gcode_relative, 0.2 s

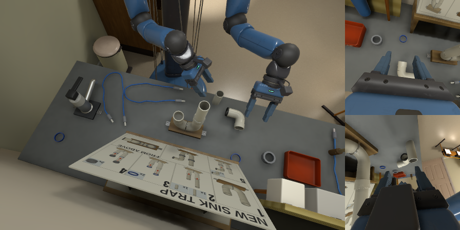R 490 83 154, 34 55 -76, -85 52 0, 66. L 628 258 156, 63 -23 -74, -34 -94 1, 59. Base. Camera 850 -79 767, -37 3 -93, 6 100 0

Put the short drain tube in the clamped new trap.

T1 G91 G1 X-12.1 Y35.2 Z-13.5 A0.0 B0.4 C3.3 S66.0
T2 G91 G1 X-0.6 Y0.3 Z0.0
